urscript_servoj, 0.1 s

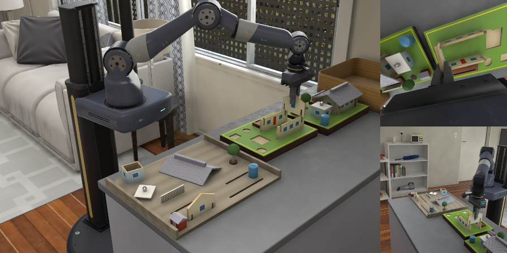R joints -35 68 35 0 77 45, 593 370 132, -1 0 -100, -19 -98 0, 5. Torso joints 544. Base. Camera 1328 -1075 822, -59 68 -44, 76 64 -3
servoj([-0.6041, 1.1908, 0.6097, 0.0057, 1.3426, 0.7900])
rq_move(243)
set_torso([0.544])
set_base([0.000, 0.000, 0.0000])

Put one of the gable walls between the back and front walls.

servoj([-0.6041, 1.1983, 0.6107, 0.0054, 1.3337, 0.7894])
rq_move(255)
set_base([0.000, 0.000, -0.0001])
